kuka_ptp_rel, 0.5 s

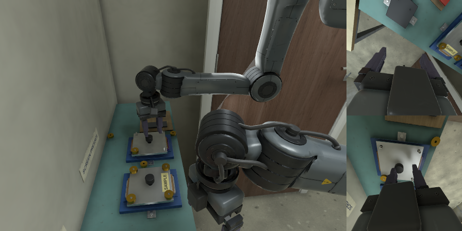R joints -5 -1 27 102 14 -97 54, 351 -436 83, 0 0 -100, -100 8 0, 44. L joints 8 -7 -38 92 -3 -103 42, 390 -42 129, 0 0 -100, 0 -100 0, 94. Torso joints 574. Base. Camera 557 123 517, -40 -75 -53, -88 47 -1

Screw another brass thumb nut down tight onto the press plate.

R: PTP_REL {A1 -1.56, A2 -7.60, A3 15.54, A4 5.47, A5 -23.39, A6 0.19, A7 -47.29}
